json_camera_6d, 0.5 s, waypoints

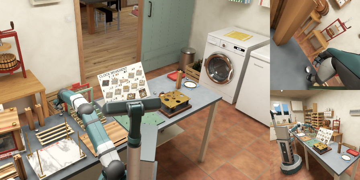R -544 152 1858, 8 78 62, -73 -38 57, 35, tips 15 22 125, 21 71 125, 4 72 125. Base. Camera 1186, 3 -85 -53
{"arm": {"position": [-0.544, 0.152, 1.858], "rotation": [-0.682, 0.495, -0.539, -0.727, -0.376, 0.575], "gripper": 0.035, "thumb": [0.015, 0.022, 0.125], "index": [0.021, 0.071, 0.125], "middle": [0.004, 0.072, 0.125]}, "base": [0.000, 0.000, 0.000]}

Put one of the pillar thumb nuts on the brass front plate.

{"arm": {"position": [-0.552, 0.157, 1.874], "rotation": [-0.682, 0.497, -0.536, -0.727, -0.381, 0.571], "gripper": 0.035, "thumb": [0.015, 0.022, 0.125], "index": [0.021, 0.072, 0.125], "middle": [0.004, 0.072, 0.125]}, "base": [0.000, 0.000, 0.000]}
